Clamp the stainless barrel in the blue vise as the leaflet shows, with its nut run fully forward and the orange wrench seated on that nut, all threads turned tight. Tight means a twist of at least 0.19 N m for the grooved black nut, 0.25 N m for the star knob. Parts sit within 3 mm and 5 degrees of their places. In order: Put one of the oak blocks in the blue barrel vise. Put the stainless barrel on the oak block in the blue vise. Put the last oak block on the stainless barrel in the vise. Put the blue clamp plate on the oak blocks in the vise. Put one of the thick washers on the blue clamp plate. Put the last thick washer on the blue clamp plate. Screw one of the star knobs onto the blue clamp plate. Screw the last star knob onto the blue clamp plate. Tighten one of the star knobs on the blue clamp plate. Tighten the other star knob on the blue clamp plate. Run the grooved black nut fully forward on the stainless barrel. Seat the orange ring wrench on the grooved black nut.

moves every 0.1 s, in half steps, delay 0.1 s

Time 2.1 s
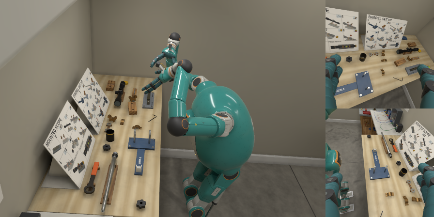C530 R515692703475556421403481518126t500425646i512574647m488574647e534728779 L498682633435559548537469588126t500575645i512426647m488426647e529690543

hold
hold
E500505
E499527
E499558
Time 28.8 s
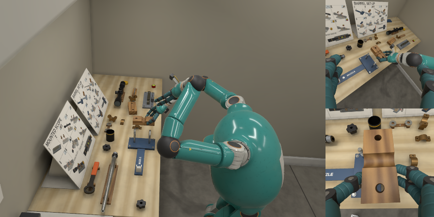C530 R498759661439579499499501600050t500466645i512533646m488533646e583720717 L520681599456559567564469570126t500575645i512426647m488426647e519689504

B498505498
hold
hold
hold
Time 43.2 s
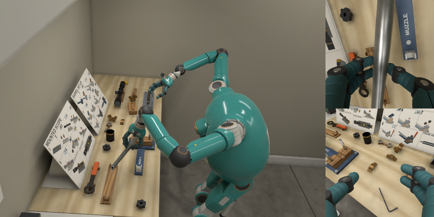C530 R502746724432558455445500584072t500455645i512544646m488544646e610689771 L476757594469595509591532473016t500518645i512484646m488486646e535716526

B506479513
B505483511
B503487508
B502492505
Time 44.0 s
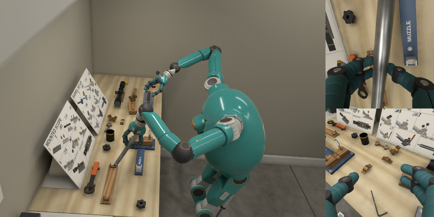C530 R496746728434558452442500581072t500455645i512544646m488544646e602689781 L476757597469595508592532477016t500518645i512484646m488486646e537716533

B500484509
B500479511
B500475514
Lt500477488i500516493 B501472516
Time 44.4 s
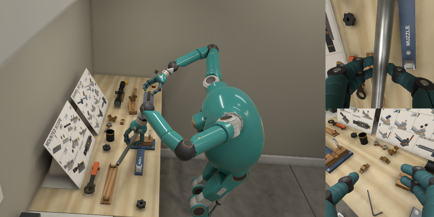C530 R494746732435558451440500580072t500455645i512544646m488544646e599689786 L477757600468595507592532479016t500518645i512484646m488486646e540716537

B501469518
B501466519
B500464520
B500463521
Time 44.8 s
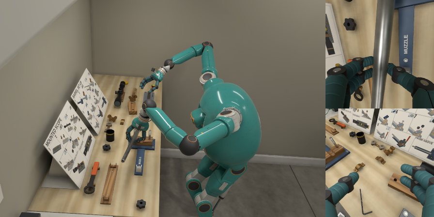C530 R489746739438558447435500576072t500455645i512544646m488544646e591689798 L479757607468595506593532484016t500518645i512484646m488486646e545716546

B501463521
B501463521
B501463522
B501464521
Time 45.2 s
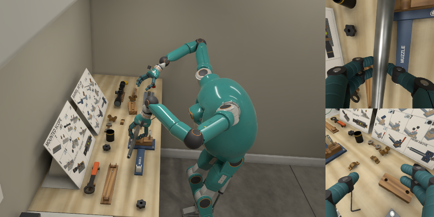C530 R482746749442558443430500571072t500455645i512544646m488544646e578689817 L482757616468595503594532491016t500518645i512484646m488486646e552716561

B501466520
B500469518
B500472516
B500475514
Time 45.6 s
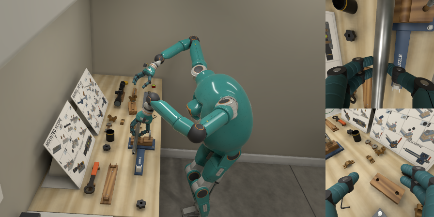C530 R476746755445558440426500568072t500455645i512544646m488544646e570689826 L483757622468595502595532496016t500518645i512484646m488486646e556716570

B501478512
B501483510
B500487508
B500492505
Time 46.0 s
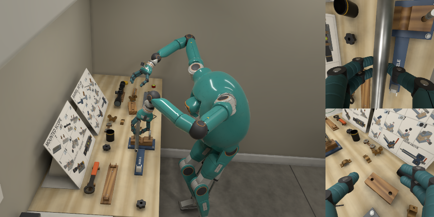C530 R472746759447558438424500565072t500455645i512544646m488544646e562689835 L483757627468595500595532499016t500518645i512484646m488486646e559716579

hold
hold
hold
L502510507500502500500
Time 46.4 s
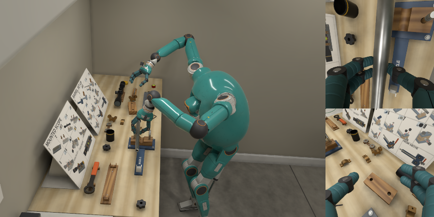C530 R472746759447558438424500565072t500455645i512544646m488544646e562689836 L484757627468595500595532500016t500518645i512484646m488486646e559716579

L504524516
L503520513500502500500
L501504504
hold
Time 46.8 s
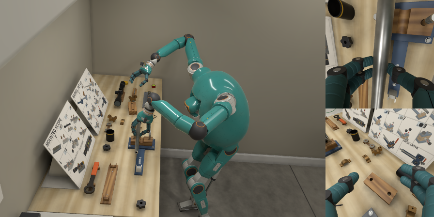C530 R472746759447558438424500565072t500455645i512544646m488544646e562689835 L484762629468595501595532498016t500517645i512484646m488486646e559719579

L503494503
L501492502
hold
hold
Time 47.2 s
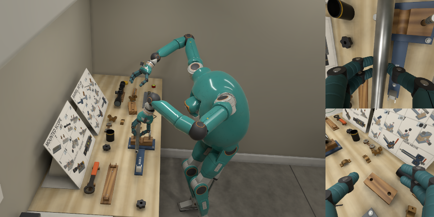C530 R472746759447558438424500565072t500455645i512544646m488544646e562689835 L484762629468595501595532498016t500517645i512484646m488486646e558719579

hold
hold
hold
hold
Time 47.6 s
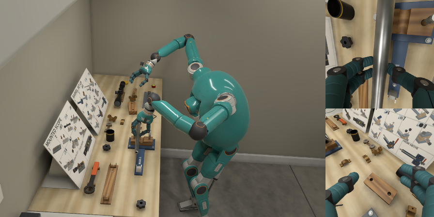C530 R472746759447558438424500565072t500455645i512544646m488544646e562689836 L484762629468595501595532498016t500517645i512484646m488486646e558719580

L504492501
hold
L502492501
hold
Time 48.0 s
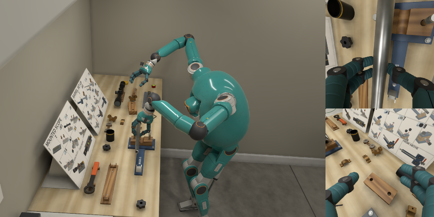C530 R472746759447558438424500565072t500455645i512544646m488544646e562689836 L484762629468595501595532498016t500517645i512484646m488486646e559719579

L502492501502500501500
L510494501510502501500
L520496503518504501500
L524496502523504500500
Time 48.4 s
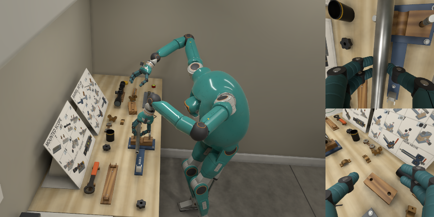C530 R471746759447558438424500565072t500455645i512544646m488544646e562689836 L486762629468594507595533499016t500517644i512484646m488486646e562720577

L522500504523504500500
L516516502518502501500
L512534501513502499500
L506554500
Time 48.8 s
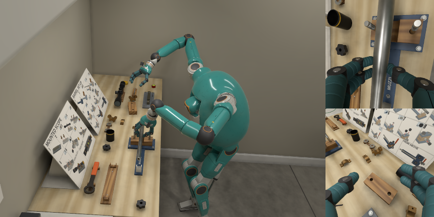C530 R472746759447558438424500565072t500455645i512544646m488544646e562689836 L489765630468593520595532502016t500517644i512484646m488486646e567722575

L502566501
L502564501
L502550501
L502534501
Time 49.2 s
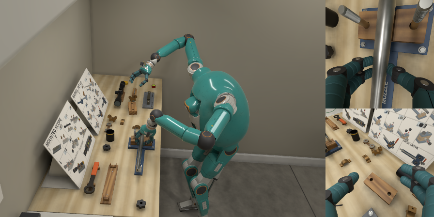C530 R472746759447558438424500565072t500455645i512544646m488544646e562689835 L489780630469592522595532502016t500517644i512484646m488486646e569729574

L502524501
L501510498
hold
L502494501
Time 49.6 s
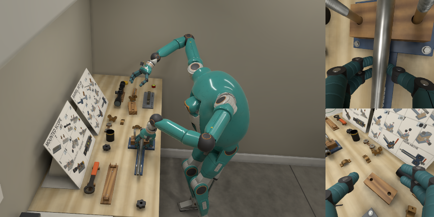C530 R472746759447558438424500565072t500455645i512544646m488544646e562689836 L489785630468592522595532502015t500517644i512483646m488486646e570732574

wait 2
L502492501
L501490502
L503490505
hold
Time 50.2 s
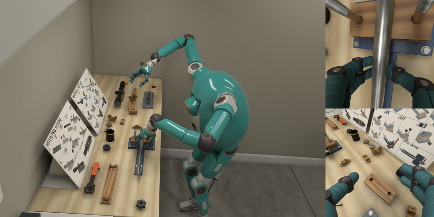C530 R472746759447558438424500565072t500455645i512544646m488544646e562689835 L490785631469592522595532502015t500517644i512483646m488486647e569732574

L501494502
L502496501
L502496501
hold
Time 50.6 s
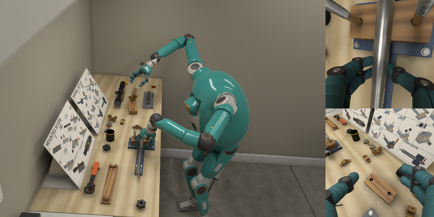C530 R472746759447558438424500565072t500455645i512544646m488544646e562689836 L490785631469592522595532502015t500517644i512483646m488486647e569732574

hold
L500500500t500489496i500509497m500508497
L500498500t500501500i500501500m500501500
L502496501t500502500i500498500m500498500
L502492501t500502500i500497500m500497500
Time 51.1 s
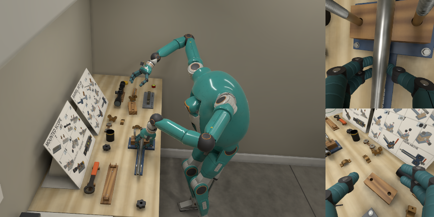C530 R472746759447558438424500565072t500455645i512544646m488544646e562689836 L490785631468592522595532502018t500519645i512483647m488485647e569732574

L502474501t500502500i500496500m500496500
L499454502t500507500i500492500m500489500
L485442517504500499500t500517500i500485500m500482500
L469442539511500497500t500525500i500478500m500476500
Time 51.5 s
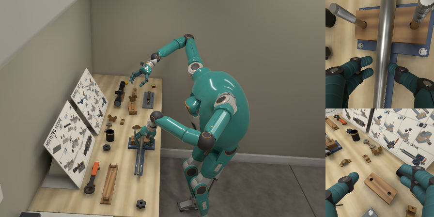C530 R472746759447558438424500565072t500455645i512544646m488544646e562689836 L490779631468592522595532502027t500523645i512478647m488480647e569729574

L452458564516500494500t500521500i500479500m500479499
L442474586521500491500t500512500
L443486599521500491500
L450490603520498495500m500497500
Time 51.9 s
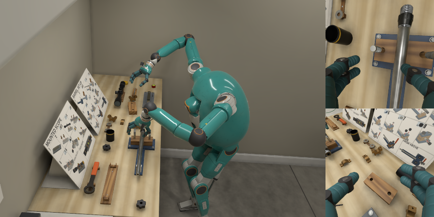C530 R472746759447558438424500565072t500455645i512544646m488544646e562689835 L479770647473590534596526506075t500547645i512455647m488455647e552730585

L457492607520498495500
L464496606518500494500i500499500
L467496609518500494500
L470498612518500494500
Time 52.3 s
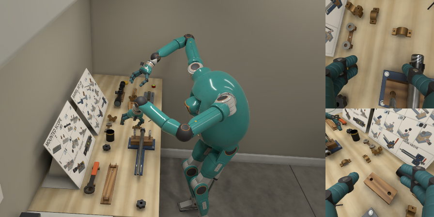C530 R472746759447558438424500565072t500455645i512544646m488544646e562689835 L471768668477587544597521509077t500548645i512454647m488453647e542733596

L475500611518500494500
L478502612518498496500
L483504611518498496500
L486506614518500494500
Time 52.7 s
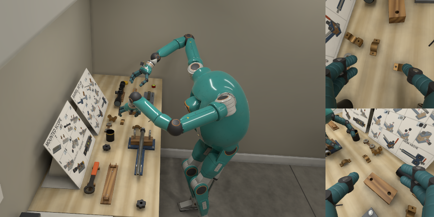C530 R472746759447558438424500565072t500455645i512544646m488544646e562689835 L466768692481581555598515512078t500548645i512453647m488453647e533736611

L493508614518500494500
L499510614518498494500
L504512611520498495500
L510516610520500493500
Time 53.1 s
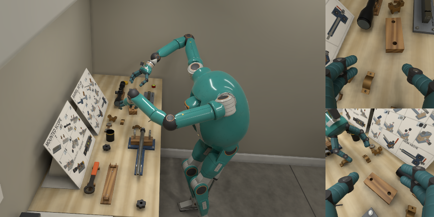C530 R472746759447558438424500565072t500455645i512544646m488544646e562689835 L464770721485573567599508514078t500548645i512453647m488453647e527740632

L521522609523500492500
L527522600522498494500
L519514561514498495500
L506504518504500499500
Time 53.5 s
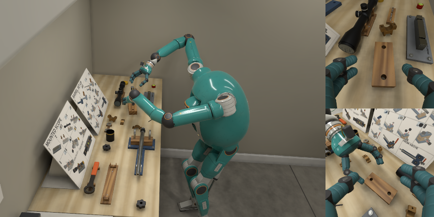C530 R472746759447558438424500565072t500455645i512544646m488544646e562689835 L469774743488562577599500515078t500548645i512453647m488453647e527746644

L500500500
hold
hold
hold
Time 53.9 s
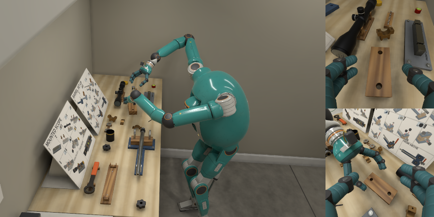C530 R472746759447558438424500565072t500455645i512544646m488544646e562689835 L469774744488562578599500515078t500548645i512453647m488453647e528747644

hold
L499500498
hold
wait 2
L502544501t500498500i500501500m500501500
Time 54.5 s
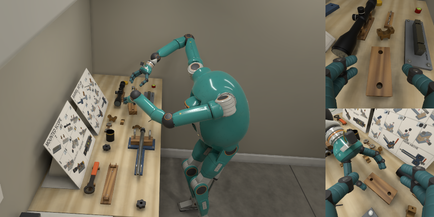C530 R472746759447558438424500565072t500455645i512544646m488544646e562689836 L469774744488562578599500515078t500548645i512453647m488453647e528747644

L504584499t500491500i500506500m500507500
L504582499t500498500i500501500m500502500
L500554500t500490500i500508500m500508500
L502528501t500501500i500501500m500501500
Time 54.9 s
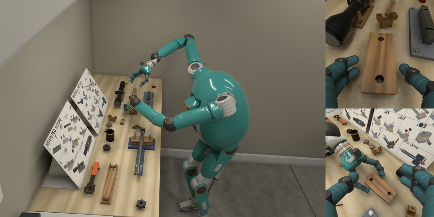C530 R472746759447558438424500565072t500455645i512544646m488544646e562689835 L470789744488561578599500515069t500542646i512457647m488457647e531754646

hold
L500504500t500504500m500498500
hold
Li500499500
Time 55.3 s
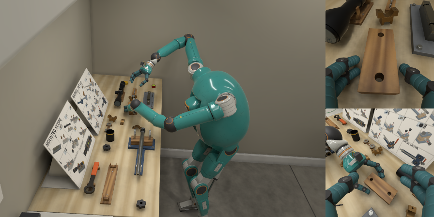C530 R472746759447558438424500565072t500455645i512544646m488544646e562689836 L470790744488561578599500515069t500544646i512458647m488458646e531754646

Lt500496500i500504500m500504500
Lt500495500i500505500m500505500
hold
Lt500495500i500505500m500505500
Lt500495500i500505500m500505500
Lt500495500i500505500
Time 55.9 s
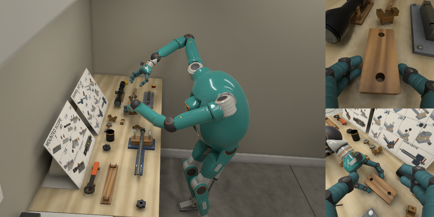C530 R472746759447558438424500565072t500455645i512544646m488544646e562689836 L470790744488561578599501515061t500539646i512463647m488459646e531754646

Lt500500499i500505500m500501500
Lt500496499i500503499m500503500
Lt500487497i500510498m500511499
Lt500477494i500516496m500518497
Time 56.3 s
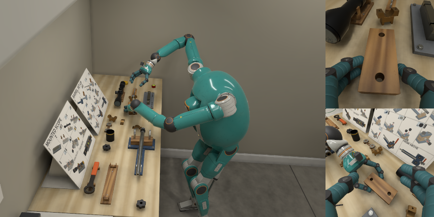C530 R472746759447558438424500565072t500455645i512544646m488544646e562689836 L470790744488561578599501515056t500536645i512466647m488459646e531754646

L502500501t500476493i500520495m500520497
L502490501t500476493i500524494
L500476500
L500458500
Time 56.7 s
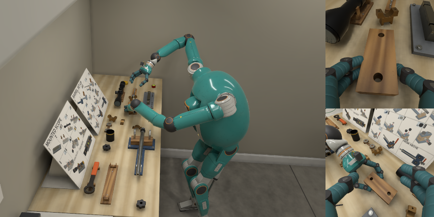C530 R472746759447558438424500565072t500455645i512544646m488544646e562689835 L470788744488562578599500515050t500532645i512465647m488465646e530753645

L500454500
L500470500
L500488500
hold
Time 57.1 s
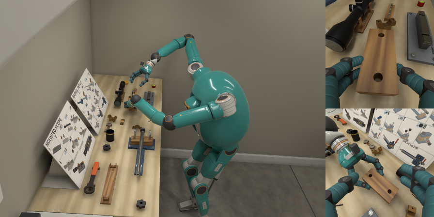C530 R472746759447558438424500565072t500455645i512544646m488544646e562689836 L470782744488562578599500515050t500532645i512466647m488465646e529750644

hold
L498478460502482501500
L496456422501464502500e512500402
L496448406501456502500e517496395
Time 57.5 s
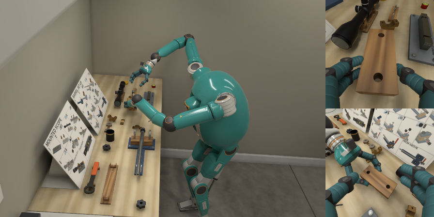C530 R472746760447557437424500565072t500455645i512544646m488544646e562689836 L469779738481561577597500524050t500532645i512466647m488465646e529750640

L497448408502456501500
L496448412502456499500
L496448412502456499500
L496450412502456501500
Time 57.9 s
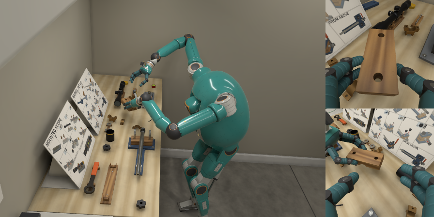C530 R472746759447557437424500565072t500455645i512544646m488544646e562689835 L468767718456560567584501554050t500532645i512466647m488465646e533748619

L495452416502460501500
L497470448502474501500
hold
hold
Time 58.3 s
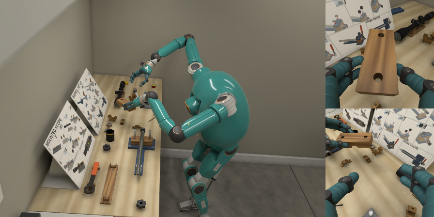C530 R472746759447558438424500565072t500455645i512544646m488544646e562689835 L466760704441559555568500573050t500532645i512466647m488465646e537746609

L499500502
hold
hold
B500498504
B498492515
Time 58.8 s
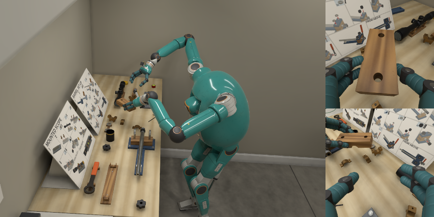C530 R472746759447558438424500565072t500455645i512544646m488544646e562689835 L466760704441559555568500573050t500532645i512466647m488465646e537746609

B496485531
B495478546
B494472556
B493468564
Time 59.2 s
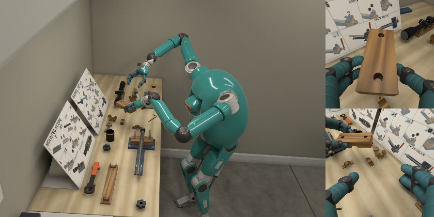C530 R466746751456558431416500554072t500455645i512544646m488544646e545689838 L468760695435559547559500581050t500532645i512466647m488465646e550746611

B493467567
B494468564
B495471558
B495477548
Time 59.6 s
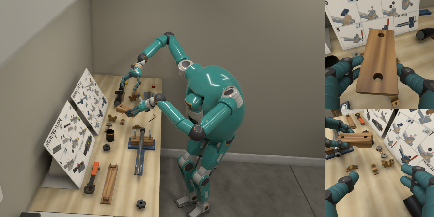C530 R458746739470558424407500537072t500455645i512544646m488544646e520689839 L471760684427559534542500591050t500532645i512466647m488465646e568746617

B496484535
B498492519
B499496509
B496494515
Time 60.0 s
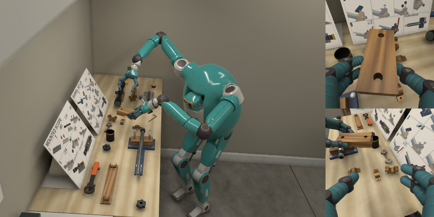C530 R456746733475558422405500530072t500455645i512544646m488544646e510689838 L473760680424559528535500594050t500532645i512466647m488465646e575746619

B491488530
B487482547
B484477559
B482473567
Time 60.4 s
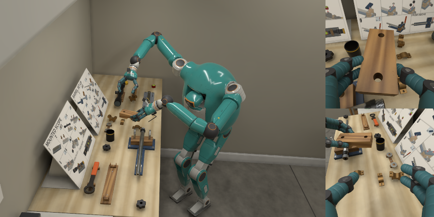C530 R457746724485558420402500518072t500455645i512544646m488544646e497689835 L481760673421559519523500597050t500532645i512466647m488465646e589746626

B482473568
B483474566
B484476560
B487481548
